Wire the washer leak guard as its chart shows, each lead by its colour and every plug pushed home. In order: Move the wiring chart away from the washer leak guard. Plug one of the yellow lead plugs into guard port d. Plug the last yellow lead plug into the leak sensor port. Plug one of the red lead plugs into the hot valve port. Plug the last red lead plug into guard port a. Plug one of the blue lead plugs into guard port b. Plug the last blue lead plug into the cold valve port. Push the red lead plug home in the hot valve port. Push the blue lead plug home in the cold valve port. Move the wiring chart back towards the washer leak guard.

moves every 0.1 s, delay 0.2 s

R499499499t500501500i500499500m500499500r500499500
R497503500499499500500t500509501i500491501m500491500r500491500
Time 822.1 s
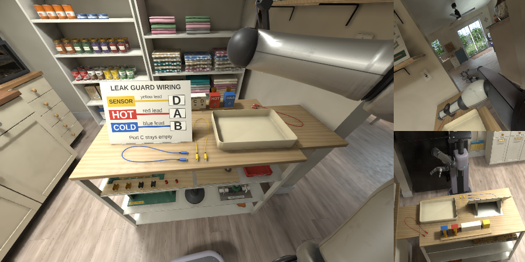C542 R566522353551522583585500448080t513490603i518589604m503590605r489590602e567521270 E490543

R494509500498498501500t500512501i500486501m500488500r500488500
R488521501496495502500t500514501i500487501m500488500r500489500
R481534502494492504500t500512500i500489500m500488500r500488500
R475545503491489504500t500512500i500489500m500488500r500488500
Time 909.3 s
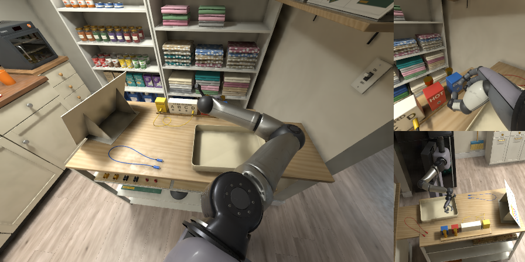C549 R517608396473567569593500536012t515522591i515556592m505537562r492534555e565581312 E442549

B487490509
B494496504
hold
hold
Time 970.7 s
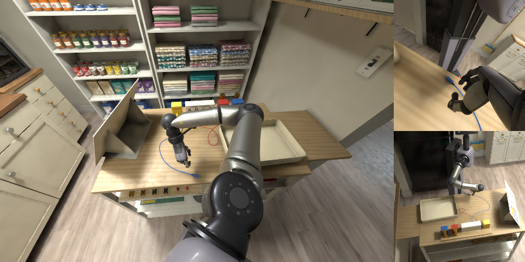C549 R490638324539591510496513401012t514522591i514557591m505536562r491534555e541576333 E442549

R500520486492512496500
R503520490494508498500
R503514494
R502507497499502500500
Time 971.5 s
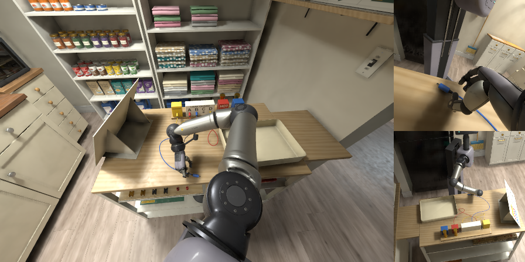C549 R491648317546588489476500403012t514522591i514557591m505536562r491534555e538578334 E442549

R509508494
R513512492500499500500
R514514492
R512515493
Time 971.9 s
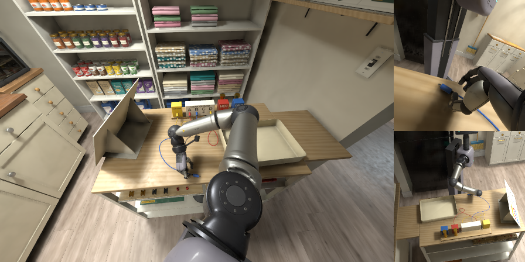C549 R494650315546588489476500403012t514522591i514557591m505536562r491534555e540578333 E442549

R509514495
R506513497
R503510498
R501506498
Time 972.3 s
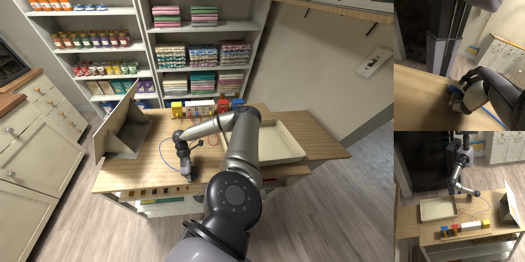C549 R497655314546588489477500403012t514522591i514557591m505536562r491534555e541579332 E442549

R500503499
R500501499
Rm500501501
Rr500500501
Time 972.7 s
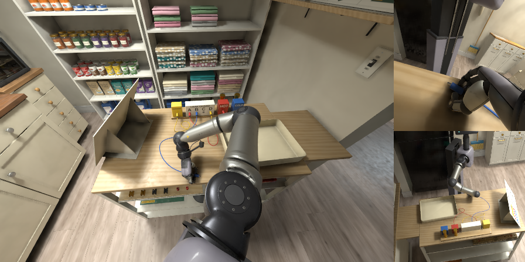C549 R497657314546588489477500403012t514522590i514557591m505536562r491534555e541579333 E442549

Rt500504500i500496500
Rt500505500
Ri500495500
Ri501495500
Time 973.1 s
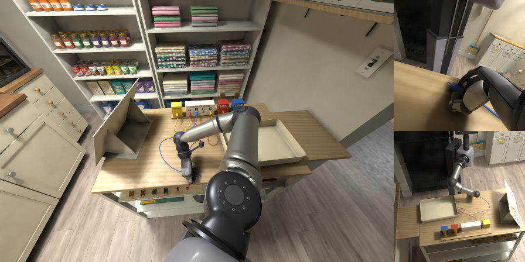C549 R497657314546588489477500403010t514523590i514555591m505537562r491534556e541579333 E442549

Rt500497500i501495500
R500500499500500500500i501495500
Ri500495500
Rt500501500i500499499
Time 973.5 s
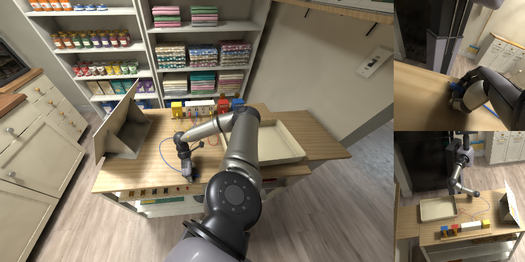C549 R497657314546588489477500403006t515525590i516550592m505537562r491534556e541579333 E442549

Rt500506498i500496497m500500499r500500498
Rt501510497i502493496m500500497
R500500499r500500497
Rt501507498i501494498m500500497
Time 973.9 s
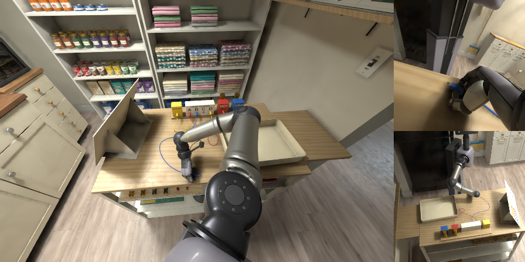C549 R497657314546588489477500403004t515525590i516547591m505537561r491534554e541579332 E442549

Rt500504499i499496499m500500497r500500498
Rr500500498
Rt500505499i500495498m500500497r500500498
Rt500506498i501494497r500500498
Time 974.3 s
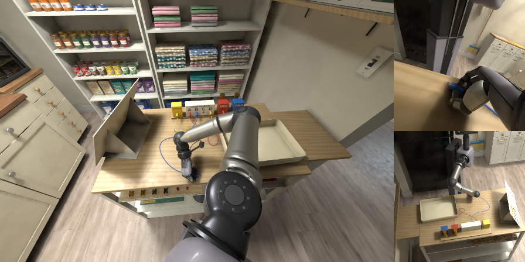C549 R498657313546588489477500403003t515526590i515547592m505537557r491534552e541579333 E442549

Rt500507497i501493496m500500498r500500498
Rt501508497i502492496m500500498r500501498
Rt501509496i502491495m500500498r500501498
Rt501508497i502492496m500501498
Rt500505499i500495498r500501499
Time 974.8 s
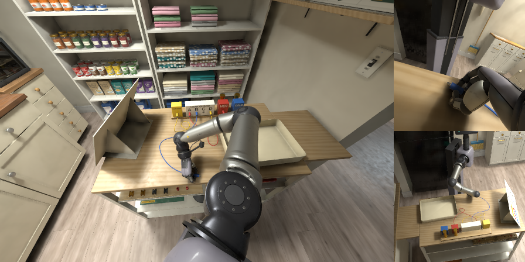C549 R498657313546588489477500403003t515526590i516547592m505537554r491534549e541579333 E442549

hold
R500497499t500506498i499494497r500501499
R501486501501499501500i500493496
R501474503503497503500t501506498i501494497
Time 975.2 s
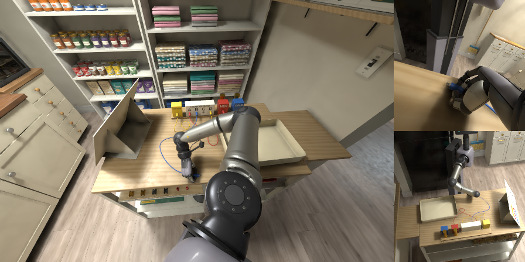C549 R498657314546588489477500403004t515526590i517547592m505538553r491535548e541579333 E442549

R503464508507494506500t501505498i501495497
R505461512511490509500i501494497
R507465516513487510500t501507497i501493496
R508471518514486511500t501508497e524498486
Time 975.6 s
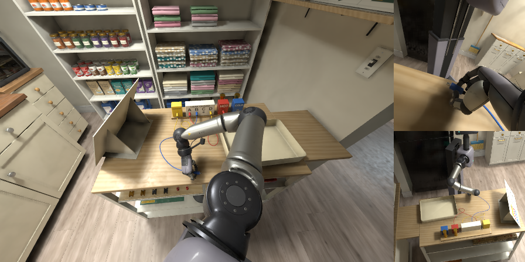C549 R498650315543590494480503402004t514526591i516547592m505538553r491536547e546579330 E442549

R508476520513485511500t501509496i502492495
R509480520513484511500i502491495
R509482521512483511500t502510496i502490494
R511484522512483511500
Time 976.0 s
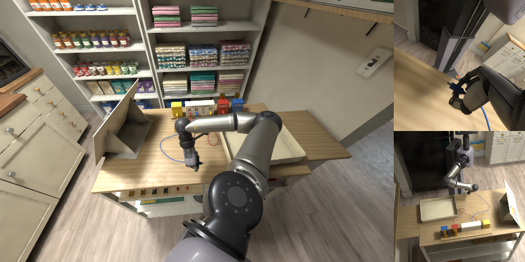C549 R501638323527595517497519402003t515526590i516547592m505538553r491536547e558578323 E442549

R512484524511482510500t501509496
R513485525511482509500t501508497i502492496
R515485527510481507500t501509496i502491495
R517486529510482505500t501506498i501494497
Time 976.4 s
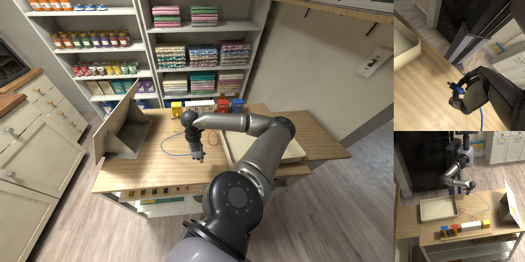C549 R504632332508593535514533407003t515526590i516547592m505538553r491536547e565579317 E442549

R519487531509482503500t500505498
R520488532509483502500t501505498
R523488534508483500500i500495497
R525489536508483498500
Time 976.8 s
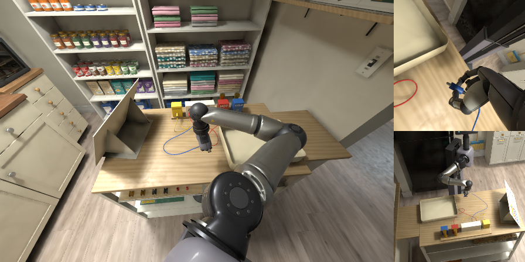C549 R510627343493589545532545417004t515526590i517547592m505538553r491536547e569581311 E442549

R528491538508484496500
R531492540508484493500t501507497i501493496
R534493542507485491500i501492496
R535494543505485490500t501509497i501492495e501491500
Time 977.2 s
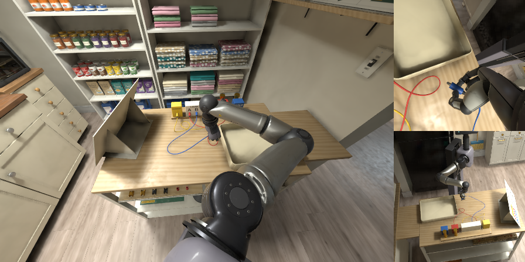C549 R519624357485585551548552429004t515526590i516547592m505538553r491536547e572581308 E442549

R536496543504485488500t501509496i501491494
R537497543504484487500t501510496i501490494
R538499542504484486500
R538501541503483486500t502510496
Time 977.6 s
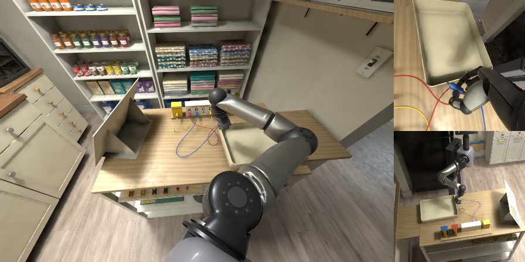C549 R532622372485583553567548443003t515526590i517547592m505538553r491536547e572578309 E442549

R538504539502482485500
R536506537501482485500
R534509534500481485500
R531510531500481486500
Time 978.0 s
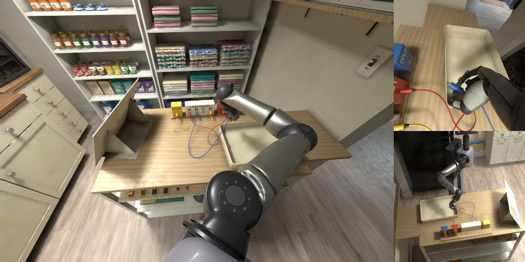C549 R546623387488584553584536461003t515526590i517546592m505538553r491536547e570576310 E442549

R530513528499481486500
R528515525498481486500
R526519524498481486500
R524524523498481487500
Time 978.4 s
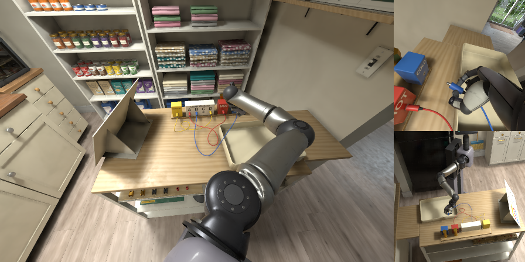C549 R557626396491586549595523478003t515526590i517546592m505538553r491536547e569575312 E442549

R520532521498483488500
R515537518498486490500
R509535513498490493500
R504528508
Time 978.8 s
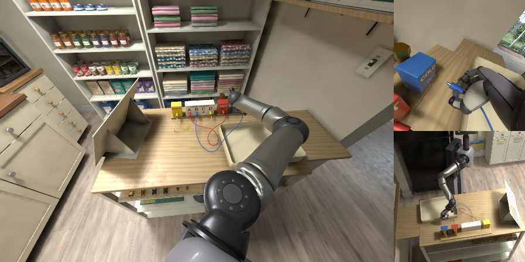C549 R566634405494589545600506500003t515526590i517546592m505538553r491536547e566575315 E442549

R501516503
hold
Rt502507497i500493496
Rt501505498i499495497
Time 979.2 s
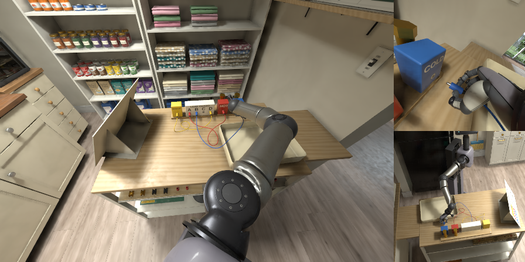C549 R569645409496590543600500509003t515526590i517546592m505538553r491536547e562577319 E442549

Rt501505498
Ri500495498
Rm500500501
hold
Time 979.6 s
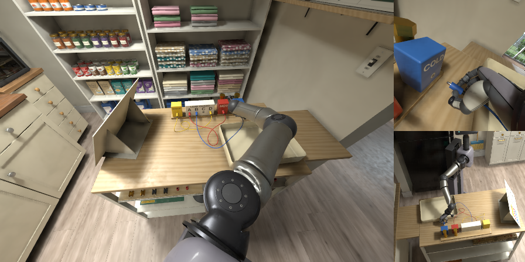C549 R569646409496590543600500509004t516526590i515547592m505538553r491536547e562577319 E442549

hold
R498499500
R498500500
R498500500
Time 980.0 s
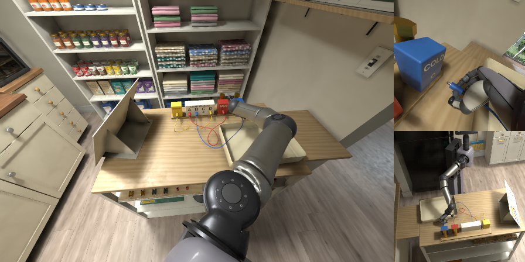C549 R569646409496590543600501509004t516526590i515547592m505538553r491536547e562577319 E442549

hold
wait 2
R499500506
R499502513500500499500
R499504518
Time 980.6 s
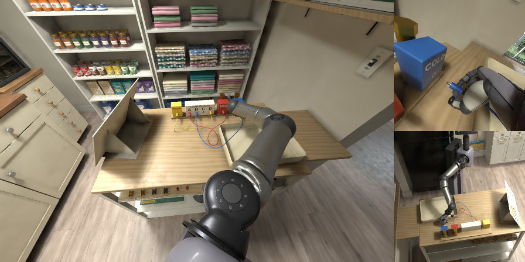C549 R568646409496590543600501509004t516526590i515547592m505538553r491536547e562577320 E442549

R499504517500499499500
R499501513
R499499509
R499499506
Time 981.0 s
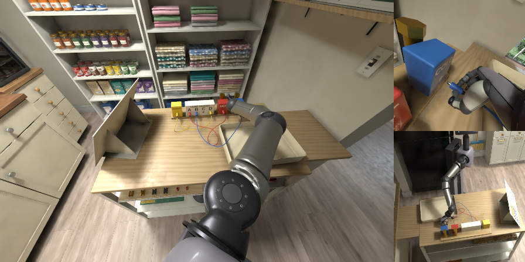C549 R569647414496590542600500509004t516526590i515547592m505538553r491536547e556578324 E442549

R499499505
R498499504
R498499503
Rt500505498i501494496
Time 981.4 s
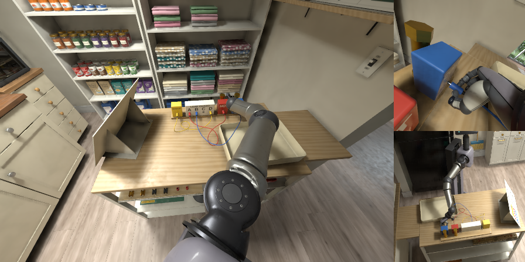C549 R568647417496590543600500510004t516526590i515547592m505538553r491536547e552579326 E442549

Rt500506498i501493496
Rt501507497i502492495m500500499
Rt502508497i502491495
Rt502509497
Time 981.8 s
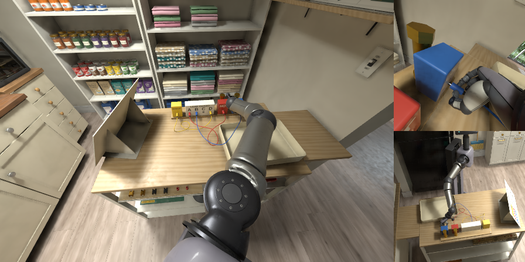C549 R568647418496590543600500510004t515526590i515547592m505538553r491536547e551579327 E442549

Rt502512495i502488493
R497500502t503518490i503483487m500500501
R497499503t503520489i504481486
R497498504t503520489
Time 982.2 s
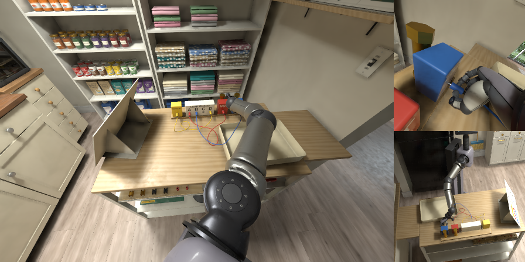C549 R568647418496590543600500509003t515526590i516547592m505538553r491536547e551579327 E442549

R497497505
R497499505m500500499
R497501505
R496503505
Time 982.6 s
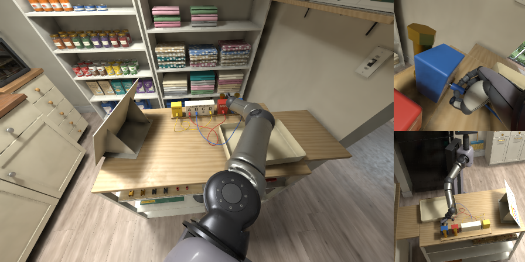C549 R568647420497590543600499509002t513527590i516546591m505538553r491536547e549579329 E442549

R494504504
R493502504
R492499504
R493497505
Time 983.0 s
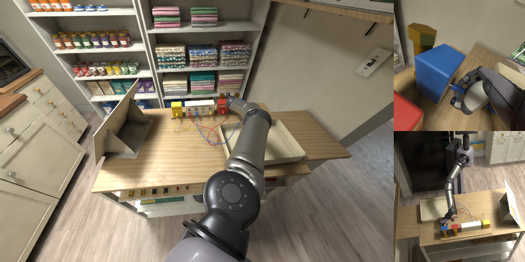C549 R569648420497590543600499509002t512528589i516546591m505538552r491536547e548580330 E442549

R494497505
R496498505
R497501505
R496503505
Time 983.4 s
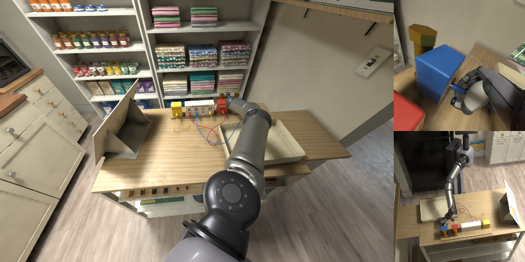C549 R568647421497590543600499509002t512528589i516547591m505538552r491536547e548579330 E442549

R494504505
R492502505
R491500505
R492498505
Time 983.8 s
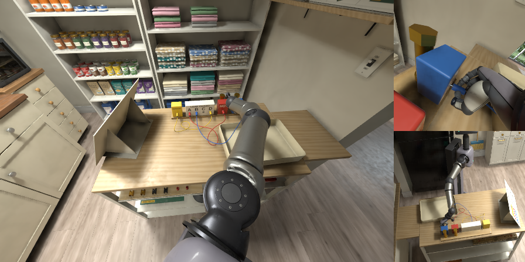C548 R569648421497590543600499509001t511528589i516547591m505538552r491536547e547580331 E442549

R494497505
R496499505
R497501505
R496501505
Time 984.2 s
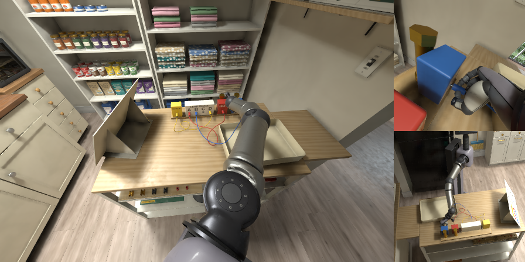C549 R568647421497590543600499509001t511528589i516547591m505538552r491536547e547580330 E442549

R494501505
hold
hold
R492501504
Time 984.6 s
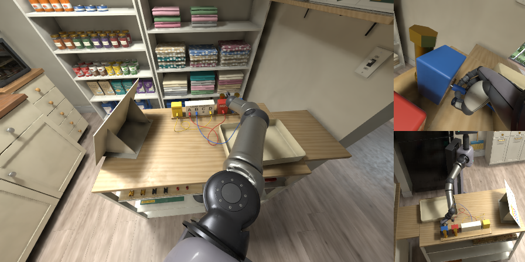C548 R569647422497590543600499509001t511528589i516547591m505538552r491536547e547580331 E442549

R491501504
R492499504
R494498505
R496499505
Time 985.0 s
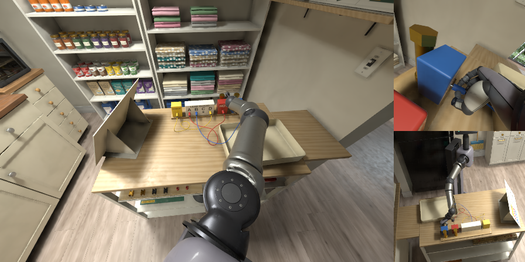C549 R568647421497590543600499509001t511528589i516547591m505538552r491536547e546580331 E442549

R497501505
R495503504
R494504503
hold
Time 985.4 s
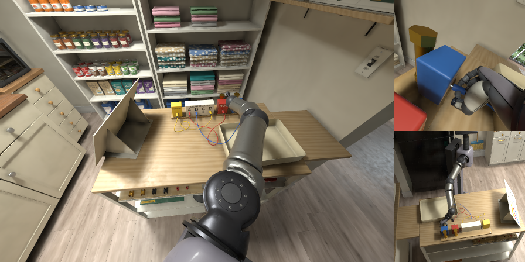C549 R569647422497590543600499509001t511528589i516547591m505538552r491536547e546580331 E442549

R494500504
R494499504
hold
hold
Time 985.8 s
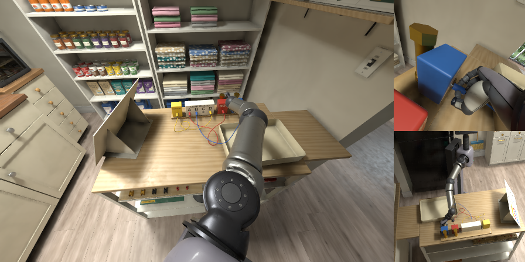C549 R568648422497590543600499509001t511528589i515547592m505538552r491536547e546580331 E442549

R492499503
R491498503
R492497504
R493496504
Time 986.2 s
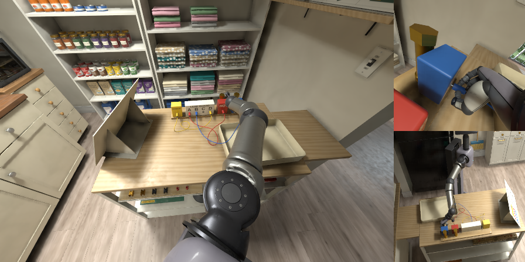C549 R568647422497590543600499509001t511529588i515547592m505538552r491536547e546580331 E442549

R494497504
R495499504
R494501503t506519490i505480485
R492502503
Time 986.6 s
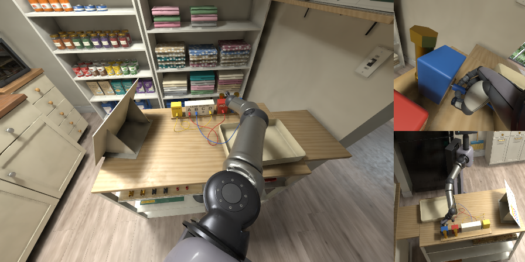C549 R568647422497590543600499509001t511529589i515547592m505538552r491536547e546580330 E442549

R492501503
R492499503
R493498503
hold
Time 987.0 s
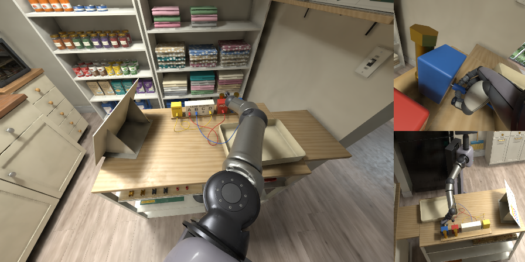C549 R568647422497590543600499509001t511529589i515547592m505538552r491536547e545580331 E442549

hold
R493499499t506517491i505481486
R494499495t505515493i504482488
R495499489t505513494i504484490
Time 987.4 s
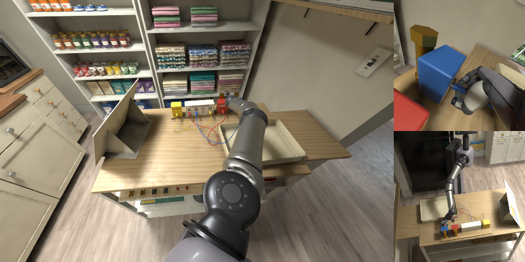C549 R568647422497590543600499509001t511529589i515547592m505538552r491536547e546580330 E442549

R497499483t503512495i503485491
R498498478i503486491
R500497477t502512495i503487492
R501498480t502508497i502490495r500501500e518494488
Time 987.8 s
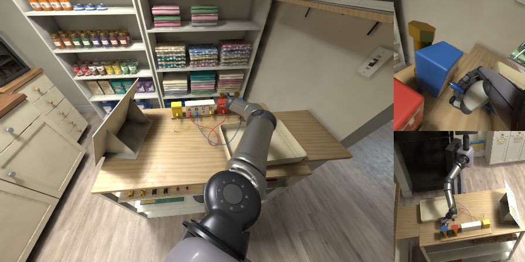C549 R567647416496590543600499510002t514528590i516547593m505538552r491536547e554579325 E442549

R501499484t501505498i501493496
R500499489
R500499492
Ri501493497
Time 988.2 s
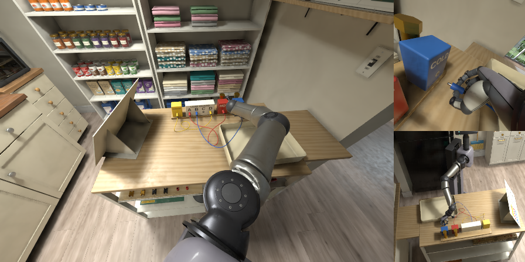C549 R568647411496590543600499510003t514526590i515547593m505538552r491537547e559577321 E442549

hold
hold
hold
hold
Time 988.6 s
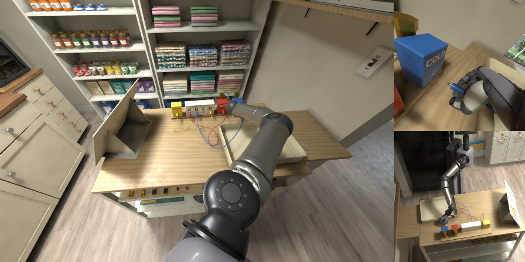C549 R568647410496590543600500510003t514526590i515547593m505538552r491537547e560577321 E442549

hold
R499499504501500500500
R500500509502500500500
R500500514503500501500
R501500516503500501500
R501500515
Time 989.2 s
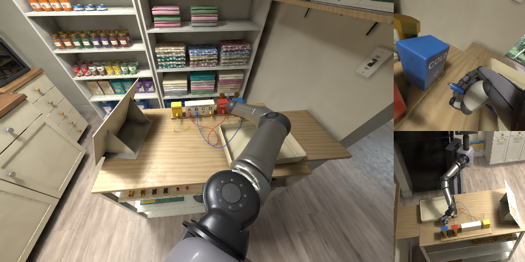C549 R568647412496590544600500510003t514526590i515547593m505538552r491537547e559577322 E442549

R500500512502500500500
R499499510
R499499508
R498499506501500500500
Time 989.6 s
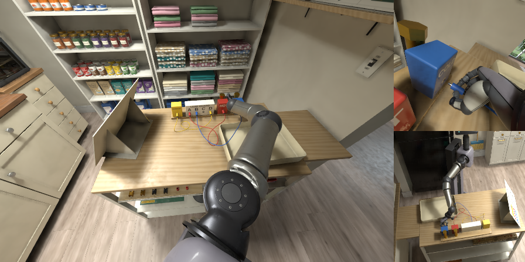C549 R568648417495589546600500510003t514526590i515547593m505538552r491537547e554578325 E442549

R499499504
R499499503
R499499502
R498499502
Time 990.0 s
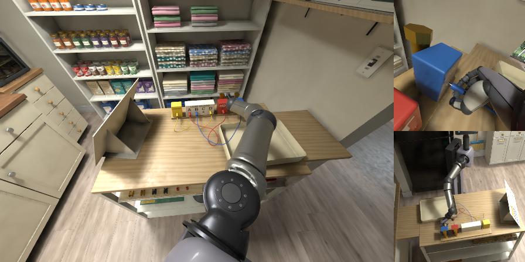C549 R568648420495588547600500510003t513526590i515547593m505538552r491537547e551579327 E442549

Rt502507498i501493496m500500501r500499500
Rt503508497i502492495
Rt503509497i502491494
Rt503510496i502490494
